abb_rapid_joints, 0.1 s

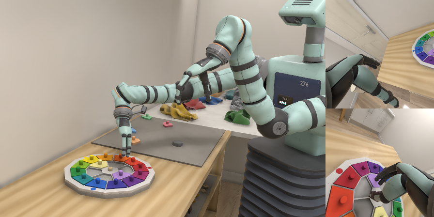R joints 63 40 -33 53 112 -87 -33, 635 -225 82, 1 0 -100, 37 93 0, 26, tips 12 20 104, 20 59 106, 5 58 106. L joints 78 -10 10 89 54 -162 81, 575 53 326, 0 0 -100, -100 0 0, 81, tips 13 10 103, 18 -89 104, 3 -89 105. Torso joints 236. Base. Camera 1074 733 504, -50 -83 -24, -87 50 8
T_ROB_R: MoveAbsJ [63.2,40.1,-32.9,53.5,112.2,-86.6,-32.7], vmax, fine, tool0;
T_ROB_R: g_MoveTo 25.8;
T_ROB_R: Set_thumb [12.5,20.3,104.2];
T_ROB_R: Set_index [20.4,58.9,105.5];
T_ROB_R: Set_middle [5.4,58.4,105.7];
T_ROB_L: MoveAbsJ [78.2,-10.0,10.1,88.9,54.0,-162.1,81.4], vmax, fine, tool0;
T_ROB_L: g_MoveTo 80.6;
T_ROB_L: Set_thumb [12.7,10.3,103.3];
T_ROB_L: Set_index [17.8,-89.0,104.3];
T_ROB_L: Set_middle [3.4,-89.5,105.3];
Set_torso [235.8];
Set_base [0.0,0.0,0.0];

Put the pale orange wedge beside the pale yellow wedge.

T_ROB_R: MoveAbsJ [61.0,44.5,-30.2,52.4,122.9,-100.5,-42.4], vmax, fine, tool0;
T_ROB_R: g_MoveTo 26.1;
T_ROB_R: Set_thumb [12.6,20.3,104.2];
T_ROB_R: Set_index [20.4,59.2,105.6];
Set_base [0.0,0.1,0.0];
